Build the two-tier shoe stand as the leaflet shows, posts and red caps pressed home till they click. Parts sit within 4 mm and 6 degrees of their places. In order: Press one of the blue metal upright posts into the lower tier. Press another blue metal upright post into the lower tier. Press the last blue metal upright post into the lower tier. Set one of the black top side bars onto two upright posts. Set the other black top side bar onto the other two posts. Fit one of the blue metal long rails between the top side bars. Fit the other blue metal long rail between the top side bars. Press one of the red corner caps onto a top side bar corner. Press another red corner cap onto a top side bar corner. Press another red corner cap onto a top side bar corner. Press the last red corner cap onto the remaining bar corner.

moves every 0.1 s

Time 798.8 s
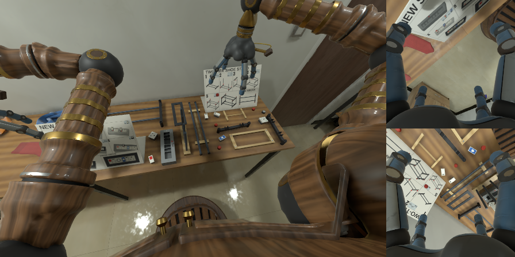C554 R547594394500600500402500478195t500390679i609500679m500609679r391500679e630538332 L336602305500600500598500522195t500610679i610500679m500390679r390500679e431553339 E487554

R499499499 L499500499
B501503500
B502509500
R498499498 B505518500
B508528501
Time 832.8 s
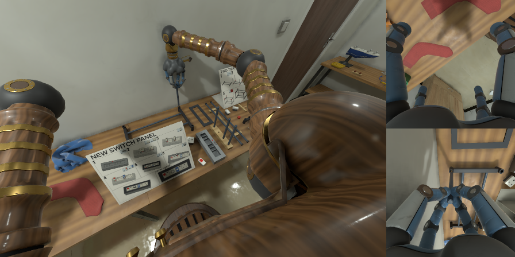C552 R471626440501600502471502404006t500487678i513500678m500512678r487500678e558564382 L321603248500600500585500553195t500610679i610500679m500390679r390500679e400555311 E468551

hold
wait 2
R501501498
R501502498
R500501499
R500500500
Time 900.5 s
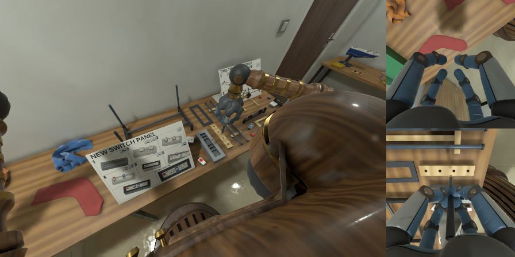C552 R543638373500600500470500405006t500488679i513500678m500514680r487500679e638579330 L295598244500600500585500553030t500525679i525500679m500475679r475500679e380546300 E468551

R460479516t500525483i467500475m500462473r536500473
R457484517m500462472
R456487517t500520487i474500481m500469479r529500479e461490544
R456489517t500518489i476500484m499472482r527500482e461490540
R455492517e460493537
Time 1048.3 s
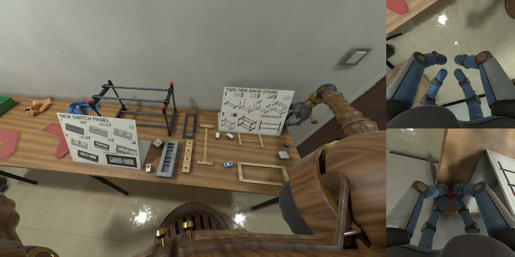C552 R663678401472596502422476558023t500478679i521500679m500521679r478500679e651599301 L243597279500600500597500522030t500525679i525500679m500475679r475500679e345545289 E487551

R500503499
R500501499
hold
hold
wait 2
R505499499
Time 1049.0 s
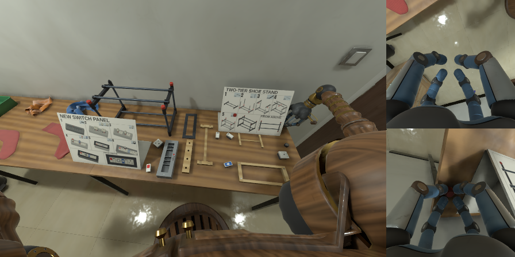C552 R664679402473596502422476558023t500478679i521500679m500521679r478500679e651600301 L243598279500600500597500522030t500525679i525500679m500475679r475500679e345545289 E487551

R510499498
R510500498
R508500498
R506499498
R505499499t500497500i503500500m500503500r497500500
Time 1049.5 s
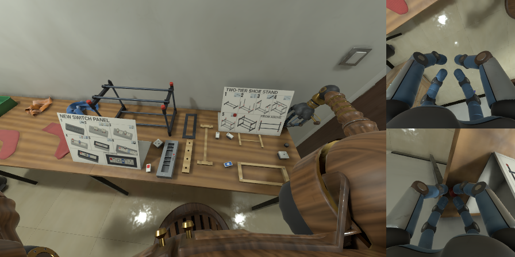C552 R668679401472596502422476558023t500478679i521500679m500521679r478500679e651599302 L243598279500600500597500522030t500525679i525500679m500475679r475500679e345545289 E487551

R502499499i504500500m500504500r496500500
Rt500497500r497500500
hold
hold
hold
R496499499500500496500
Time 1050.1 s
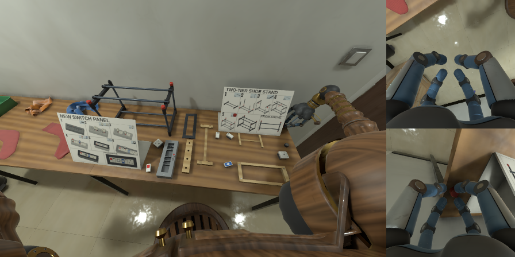C552 R668679401473596502422477558031t500475679i525500679m500525679r475500679e651599302 L243598279500600500597500522030t500525679i525500679m500475679r475500679e345545289 E487551

R492499499499500492500
R490499498499501490500
R491500499499502488500
R494502499499501488500e503494498
R496502499499501490500
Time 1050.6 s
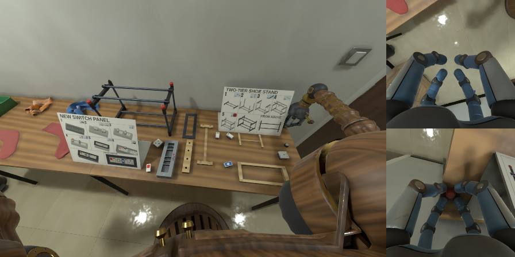C552 R665680401494600501420495560031t500475679i525500679m500525679r475500679e653598298 L243598279500600500597500522030t500525679i525500679m500475679r475500679e345545289 E487551

R498502499499501493500
R499502500500501496500
R500501500500500498500
hold
R499499499
hold
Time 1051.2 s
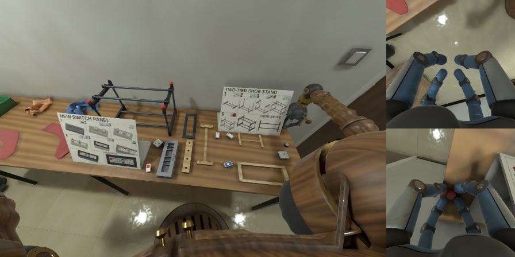C552 R665681401499600500420500560031t500475679i525500679m500525679r475500679e653597298 L243598279500600500597500522030t500525679i525500679m500475679r475500679e345545289 E487551

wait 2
Rt500505500i496500500m500495500r505500500
hold
Rt500505500i495500500m500494500r505500500
Rt500505500i495500500m500494500r506500500
Rt500505500i495500500m500494500r505500500
